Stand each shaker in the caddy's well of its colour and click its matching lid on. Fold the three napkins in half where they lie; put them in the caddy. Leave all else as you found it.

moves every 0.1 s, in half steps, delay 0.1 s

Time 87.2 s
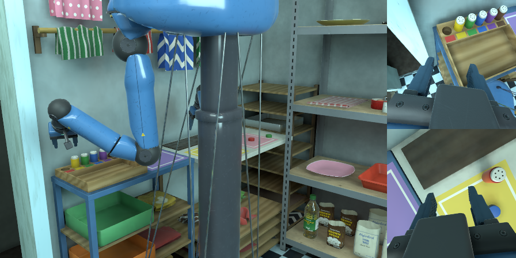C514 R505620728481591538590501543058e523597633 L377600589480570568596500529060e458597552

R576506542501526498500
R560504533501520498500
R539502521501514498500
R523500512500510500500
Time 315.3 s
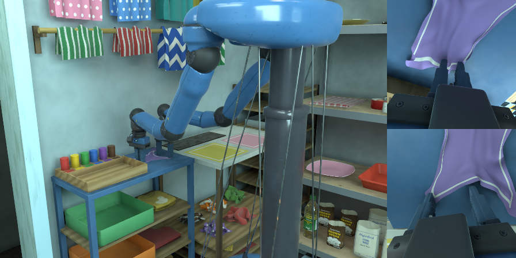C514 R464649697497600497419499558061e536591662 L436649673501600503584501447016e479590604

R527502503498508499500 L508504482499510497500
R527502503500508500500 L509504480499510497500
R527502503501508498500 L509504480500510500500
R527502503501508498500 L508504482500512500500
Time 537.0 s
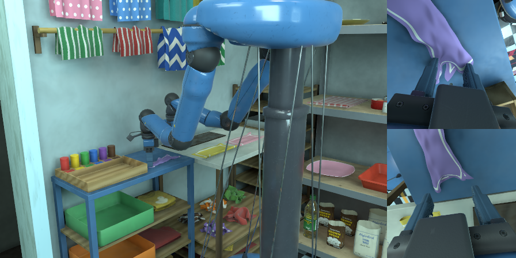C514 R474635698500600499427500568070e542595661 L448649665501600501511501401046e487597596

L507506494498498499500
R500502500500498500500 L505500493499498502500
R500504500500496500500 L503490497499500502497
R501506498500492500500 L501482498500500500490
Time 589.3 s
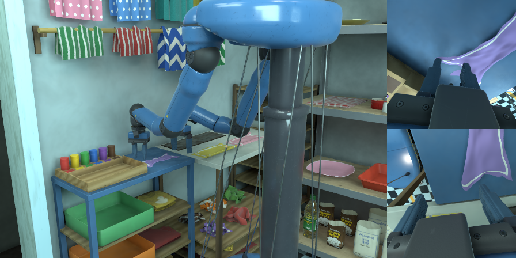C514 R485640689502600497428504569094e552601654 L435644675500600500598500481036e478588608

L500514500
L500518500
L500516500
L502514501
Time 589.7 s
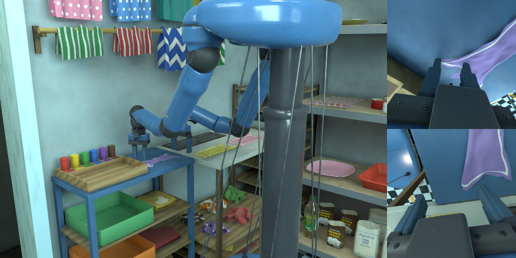C514 R485640689502600497428504569094e552601654 L435647675500600500598500481036e478588608

L502512501
L500510500
L500506500
L500508500
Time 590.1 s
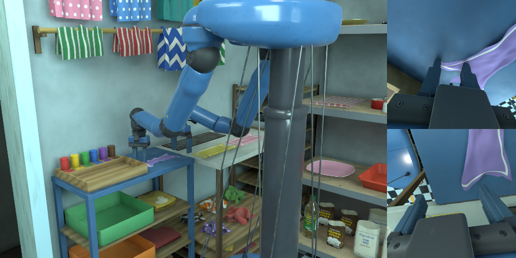C514 R485640689502600497428504569094e552601654 L435649675500600500598500481036e478588608

L500510500500498500497
L502510496500490500500
L502510494500480500493
L502510494500474500500
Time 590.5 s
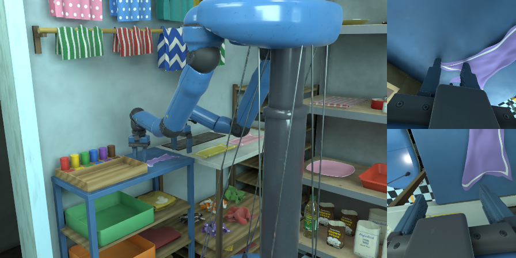C514 R485640689502600497428503569094e552601654 L435649675500600500599500484034e478588608

L504510495500474500497
L505510493500476500500
L507510494500476500496
L507510494500474500500
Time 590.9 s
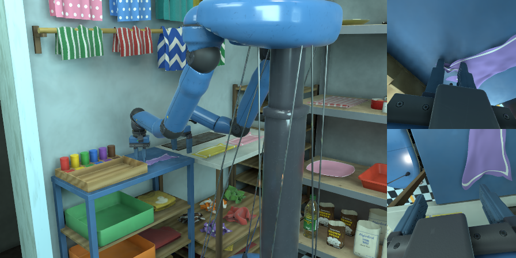C514 R485640689502600497428504569094e552601654 L435649674500600500600500503026e478589607

L506510496500474500497
L508510497498476499500
L508510497498478499500
L505510498500486500500
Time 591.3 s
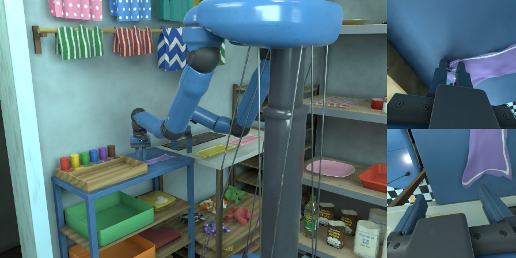C514 R485640689502600497428504569094e552601654 L436649673500600500598500522019e479589606

L505510498500494500500
L505504498
L505498498
L503488499
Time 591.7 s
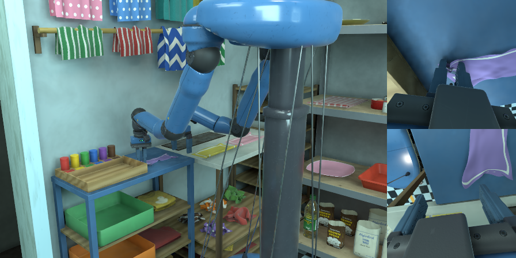C514 R485640689502600497428504569094e552601654 L437649673500600500596500528019e480590606

L500478500
L500472500
L501470498500502500500
L508472492500510500500
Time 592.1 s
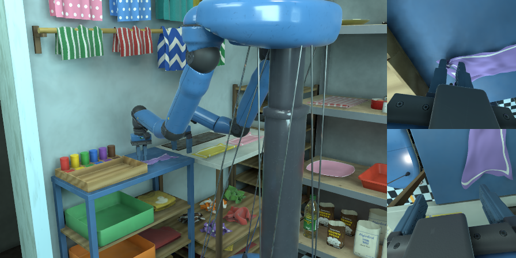C514 R485640689502600497428504569094e552601655 L437645673500600500596500528019e480590606

L515478487501520498540
L517488486501528498540
L515496485498532499540
L516498483498534499540
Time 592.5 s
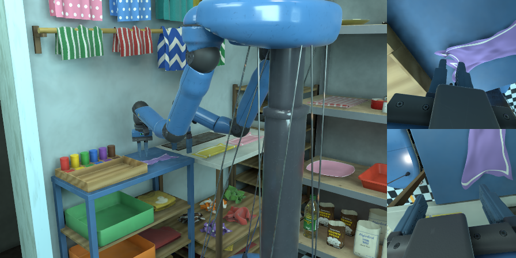C514 R485640689502600497428504569094e552601655 L439640671501600501599499515019e481592603

L519498482499534497540
L519498482501532498540
L518496484500532500540
L519498482498534499534
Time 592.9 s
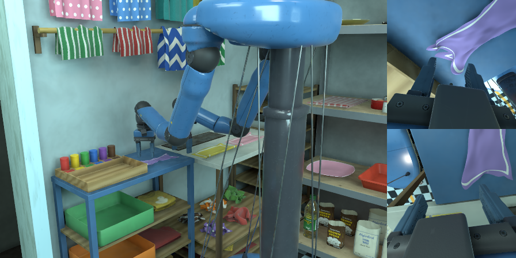C514 R485640689502600497428504569094e552601654 L443640667502600500599498489060e484595600

L519498482498534499500
L519498482501532498500
L519496482501532498500
L519498482498532499500
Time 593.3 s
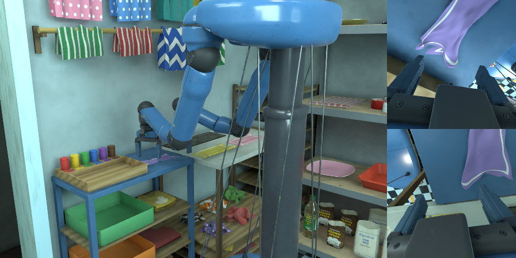C514 R485640689502600497428504569094e552601654 L447639663502600499593498463094e487597597

L519498482498532499500
L519498482501532498500
L518498484501532498500
L514498489498524499500
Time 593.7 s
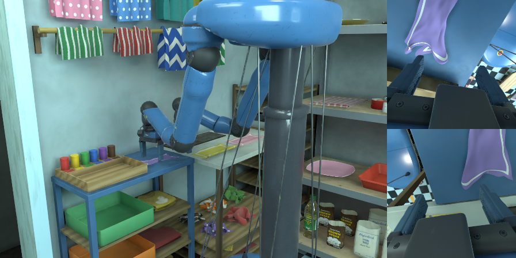C514 R485640689502600497428504569094e552601654 L452639659503600499581497441094e489599593

L508498492498514499500
L503498497
L501500498
hold
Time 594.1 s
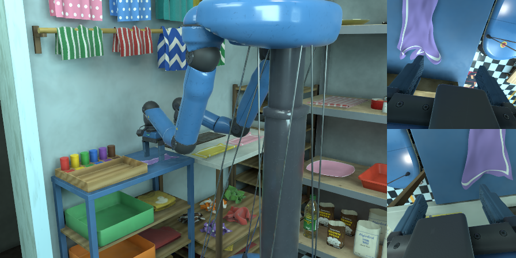C514 R485640689502600497428504569094e552601654 L454638657503600498573496431094e491600592

hold
R501508494 L503508499
R501516487 L505520498
R503520488 L506526496
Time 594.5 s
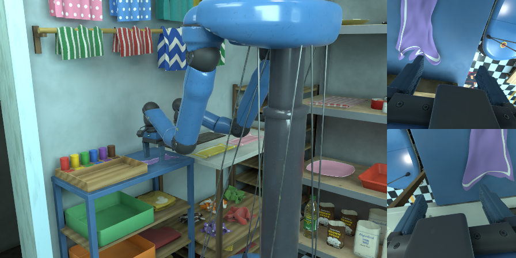C514 R485641688502600497428504569094e553601654 L454640657503600498573496432094e491600591

R502522494 L506528496
R503522497 L504528495
R503520499 L503524497
R501516498 L500518500
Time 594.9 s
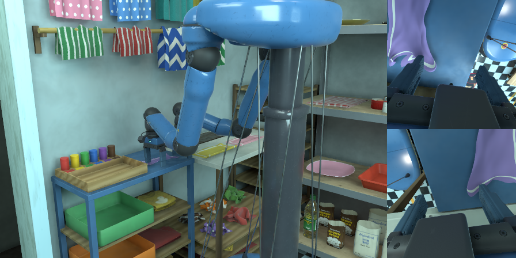C514 R486646687502600497428504569094e554602653 L455646656503600498573496432094e492601589

R501514498 L500514500
R500510500 L500512500
R500508500 L501510498
R503508499502500501500
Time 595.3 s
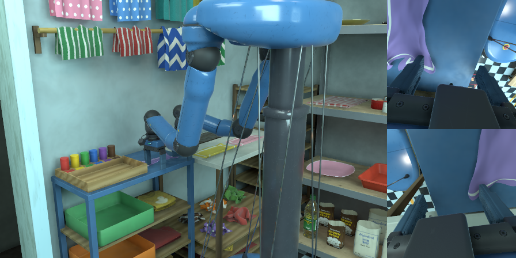C514 R486648686502600497428503569094e555602653 L455648656503600498573497432094e492601589

R503508497505500504500 L504508495500500500500
R507514494512500512500 L508510491501500503500
R511518490520500520500 L513512486506500507500
R516520487525500524500 L516516483511500514500
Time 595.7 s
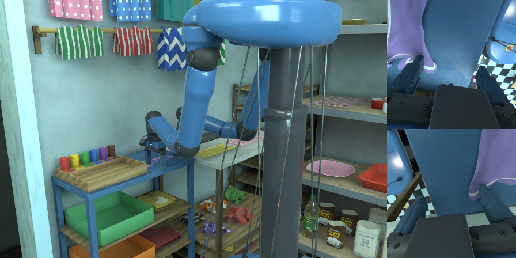C514 R486650686494600506428492569094e560604650 L455649656499600501573502432094e494602587

R517520486524498526500 L519520482517500521500
R516520487524498526500 L517522481523500523500
R516518489525500524500 L517522481522500525500
R514518489525500524500 L516522483522500525500
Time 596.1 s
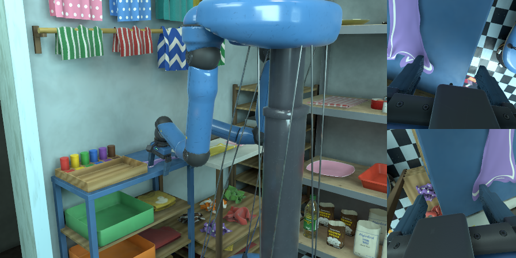C514 R489653684473593525432463564094e577607641 L458652653482597518571526434094e502606573

R513518490524500526500 L513520484522502525500
R513518490524500526500 L513520484522502525500
R512518492525500524500 L513520486522500525500
R510516491525500524500 L510520487522500525500
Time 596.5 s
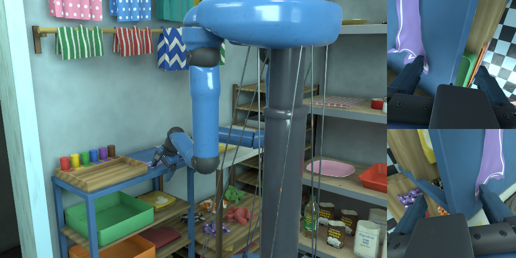C514 R491656682455579542443439555094e592607636 L461655651463586536562552441094e510607556

R509516493524500526500 L510520487524500526500
R509514493521500522500 L510518487524500526500
R512512492518500519500 L510518487523500523500
R514508489510500511500 L510516487518500519500
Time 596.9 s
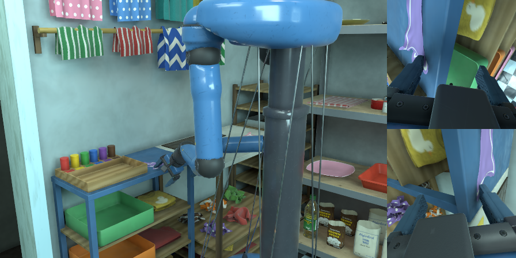C514 R493658681442561555456421542094e602605635 L462658649446567551549574454094e513606543

R515506485 L511512485513500515500
R517504486 L513510484506500507500
R516504487 L514508482
R516504489 L514508482498500499500
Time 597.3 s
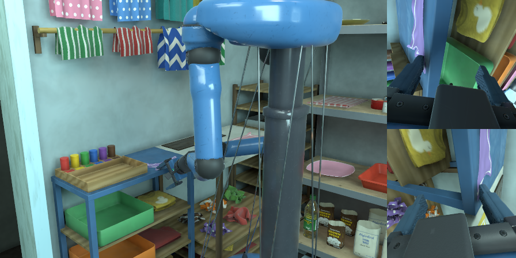C514 R496659678440557557459418539094e607604636 L465659646440557557542582462094e512604537

R514504489 L513508484
R510504491 L510508487
R506504496 L506506492
hold
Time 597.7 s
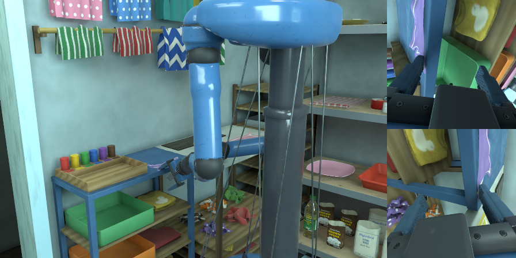C514 R498659676440557557459418539094e609603636 L467659644440556557541583462094e512603535

hold
hold
hold
R499496502499500497482 L498498499496500498482
R496486505499500497470 L495488502496500498470
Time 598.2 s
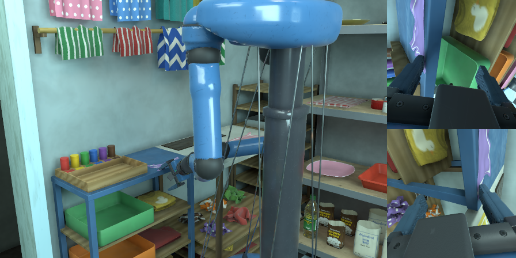C514 R498659676440557556459418539094e609603636 L467659644440557557541583461094e512603534

R493482506 L493484506
R495486507500500500460 L493486506500500500460
R495488507500500500470 L496486505500500500460
R494488504500500500473 L496488505500500500463
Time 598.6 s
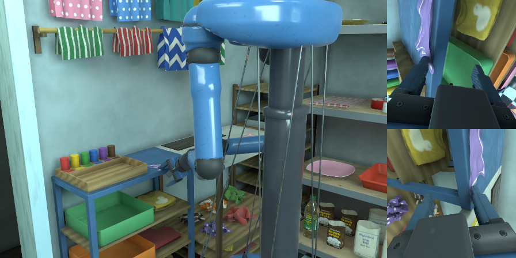C514 R497655678440557556458418539061e609603636 L466656645441557556542582461070e512604535

R497492503498500499500 L495490507
R498498504498500499487 L497494503501500498479
R495494507 L497496503
R495492507499500497491 L497500501496500498489
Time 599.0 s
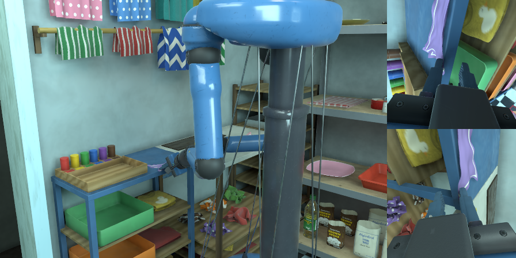C514 R496653678440557556459418539029e609603635 L464652646440556557542583462031e513604536

R493490506 L495496502
R494492504500500500493 L495494502498500499493
R497494503 L497494503
R499496502500500500496 L497496503500498500495
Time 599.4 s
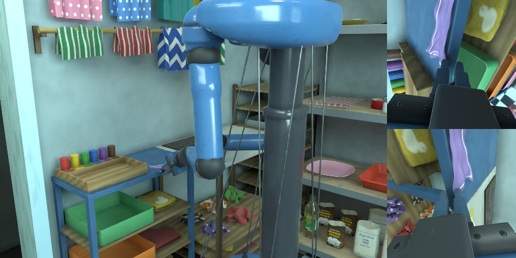C514 R495651679440558556458418540013e608604635 L464651647441557556542582461013e513604536

R498494504 L497494503
R497494503500500500492 L497496503500500500494
R497494501 L497494503
R497494501 L499496502
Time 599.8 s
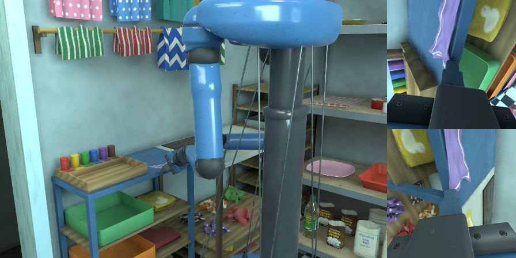C514 R494650680440558556458418540000e607604635 L463650647440557556542582461000e513604537

R499496502 L499498502
hold
L500498500
hold
hold
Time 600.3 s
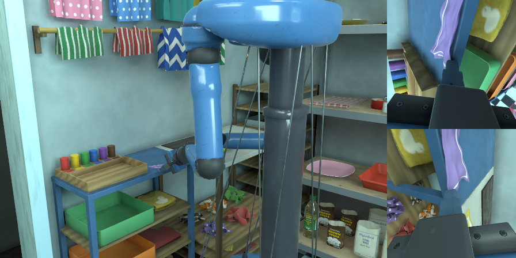C514 R494649680440558556458418540000e607604635 L463649647440557556542582461000e513604537

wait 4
R500498500500500500540 L500500500500500500540
R500498500500500500540 L500500500500500500540
R500500500500500500540 L500500500500500500540
R500500500500500500540 L500500500500500500540
R500500500500500500540 L500500500500500500540
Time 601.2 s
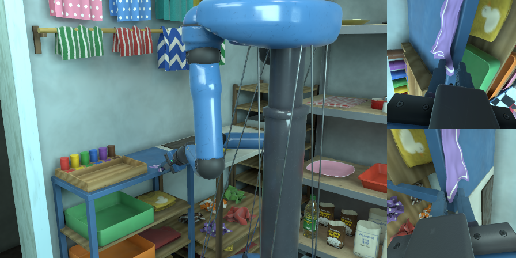C514 R494649680440558556458418540029e607604635 L463649647440557556542582461029e513604537

R500500500500500500540 L500500500500500500540
hold
hold
R502504496 L503502497
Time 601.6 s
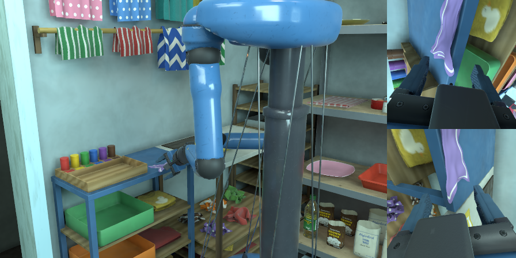C514 R494649680440558556458418540076e607604635 L463649647440557556542582461076e513604537

R513524486 L515522487
R519540476 L524542480
R507528483 L515530491
R490508498 L499508506
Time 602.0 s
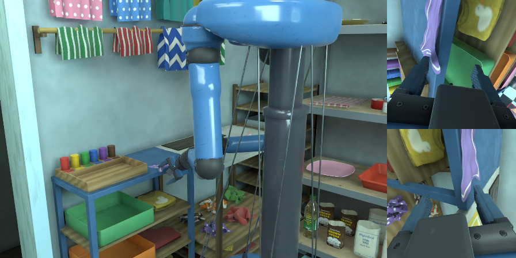C514 R497655677440558556458418540076e609603636 L466655645440557556542582461076e512603535

R485504504 L493504512
R489508504 L493510510
R496512500 L496510505
R498510499 L500508500
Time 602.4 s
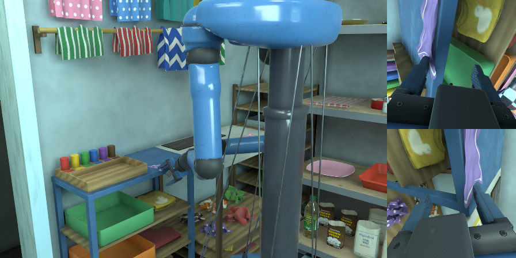C514 R494656677440558556458418540076e607604636 L465657647440557556542582461076e512604537

R500506500 L501506498
L501506498
R503504499 L502506496
R504504495 L504506495
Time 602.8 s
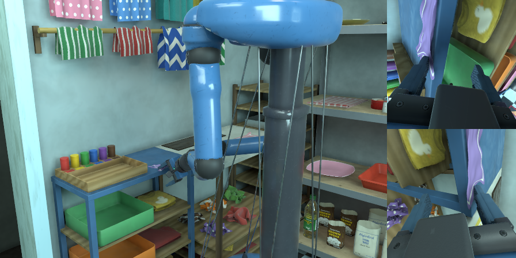C514 R494657677440557556459418539077e606604636 L465657647440557557542583462077e512604537

R507504494 L508506492
R509504493 L508506491
R509504493 L507506490
R507502494499500497487 L506504492496500498487
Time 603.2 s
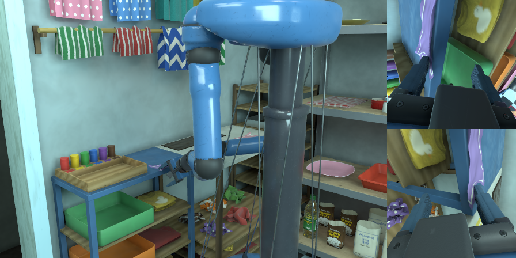C514 R495657676440557556459418539077e607604637 L466657646440556557542583462077e512604536

R503496499 L502498496
R499490502501500498475 L498492499498500499475
R498488504 L497492501
R500494504499500497483 L498498499497500497483
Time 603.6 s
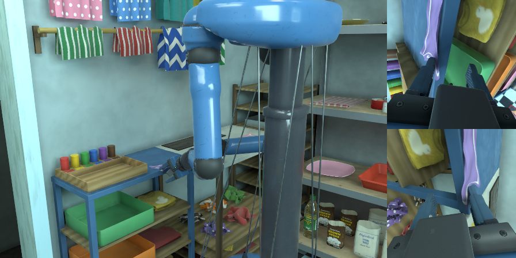C514 R495654676440556557459417539053e608604637 L466655646440556557541583462054e512604536

R498494506 L497496501
R498496506499500497488 L496500498496500498487
R495492507 L496496500
R495492507498500499491 L498500499496500498489
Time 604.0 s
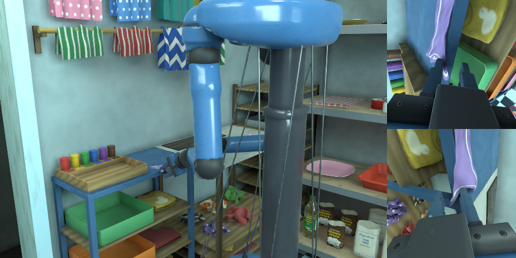C514 R494653677440557556458418539029e607604636 L465652647440556557541583462031e512604536

R494490504 L497496501
R496492505500500500493 L498500499497500497491
R496492505 L497498501
R497494503500502500496 L497496501498500499496
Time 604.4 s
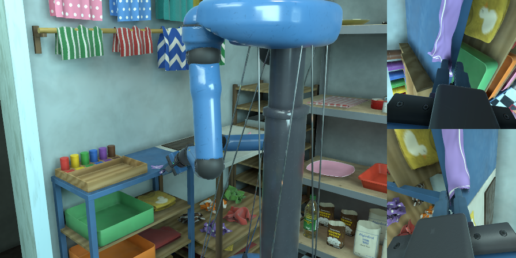C514 R493651678440557556459418539013e607604636 L465651647440557556542582461013e512604537

R497494501 L497494503
R497494501500500500495 L497494503500500500495
R498494504 L497494503
R498494504 L497494503
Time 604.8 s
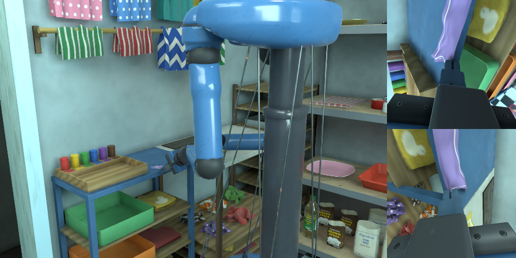C514 R493650678440557556459418540002e606604636 L464650648440557556542582461002e512604537

hold
hold
hold
R500498500
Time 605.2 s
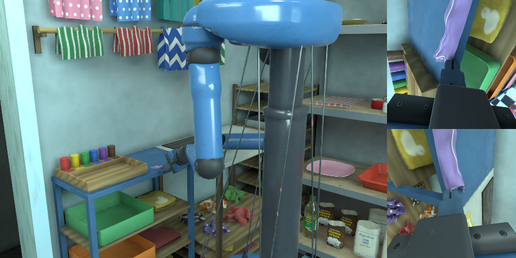C514 R493649679440557556459418540002e606604636 L464649648440557556542582461002e513604537

hold
L500498500
hold
hold
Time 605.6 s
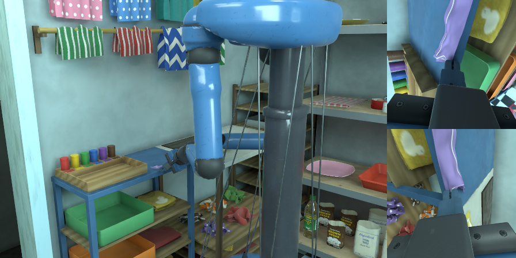C514 R493649679440557556459418540002e606604636 L464649648440557556542582461002e513604537

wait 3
R497494501499500497500 L500496500498500499500
R497486501497500497500 L497488501497500497500
R497476503494500493500 L495474502494500493500
R495466507491500490500 L494464504491500490500
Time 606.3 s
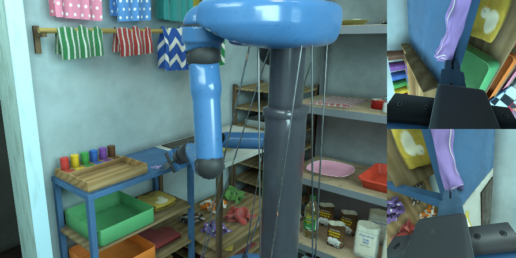C514 R492647679441559556458419541002e606604636 L463648648441559556543581460002e513604538

R492452509488500488500 L490452509488500488500
R486442511485500485500 L484442511485500485500
R481440514484500482500 L480440511484500482500
R479442513482500481500 L478442510484500482500
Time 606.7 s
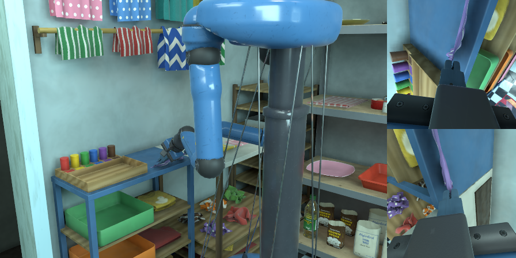C514 R491637681447569550450427548002e599606635 L461637650447569550550573453002e513606544

R476442511484500482500 L474444510483500484500
R468444508486500483500 L467446510483500484500
R459452504485500485500 L458452501485500485500
R449460497485500485500 L448458495487500485500
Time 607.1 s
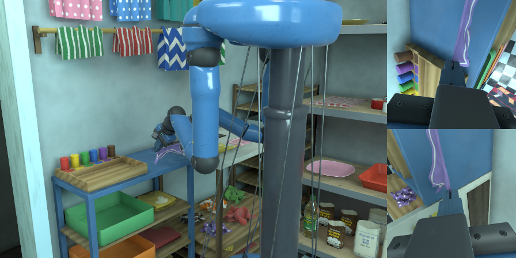C514 R485624683457581540441441555002e581607639 L455625652457581541559559445002e509607559

R442472488489500486500 L442472488488498488500
R438480482491500490500 L438480482490498489500
R437484479492502492500 L437486479491500492500
R437486479492500492500 L437488479492500494500
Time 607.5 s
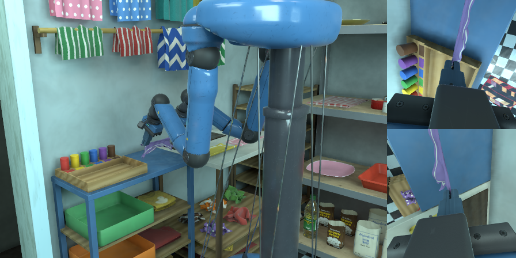C514 R472618681465588532436452560002e561604644 L443618649466588533564548440002e501606572

R437488479494500493500 L438488477494500493500
R437490479494500493500 L436490477494500493500
R436492477493500495500 L434494476493498495500
R436496472493500495500 L437496475493498495500
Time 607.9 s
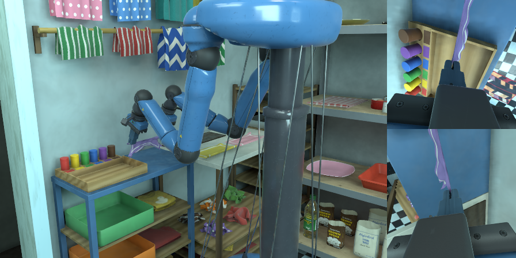C514 R458615676471591528434459563002e545599646 L429615644471591529566541437002e492604578

R436502472495500496500 L438500471495500496500
R438504471 L437506470
R439508469 L437510470
R439510469 L441512470498500499500
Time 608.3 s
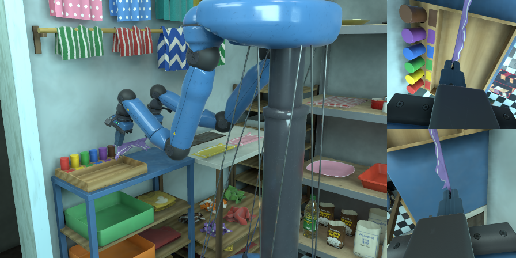C514 R444615670474593525432464564002e532592645 L414616638474593526568537436002e484602580

R441512470498500499500 L442512468
R441512470 L439512469
R439512469 L439514469
R437512468 L437512468498498499500
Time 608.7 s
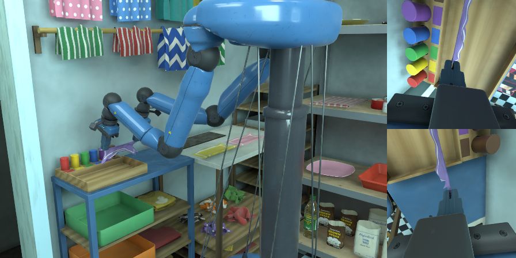C514 R430618663475594525432465565002e522584643 L401619632474593525568536436002e477600580

R439512469498500499500 L440512467
R441512470 L444512469
R450510474 L450510474
R460508481 L460508481498500499500
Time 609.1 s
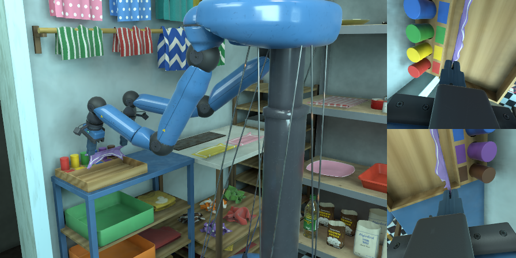C514 R417621656476594524432466565002e511572640 L387622624475594524569535436002e469596579

R475504487 L475504487
R488502493 L488502493
R494500498
L500498500
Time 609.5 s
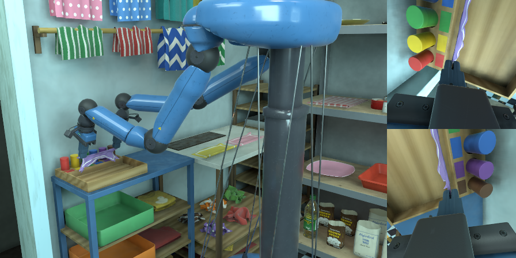C514 R411623653475594524432466565002e505564639 L381624621476594524569534436002e465594579

L500498500
hold
hold
hold
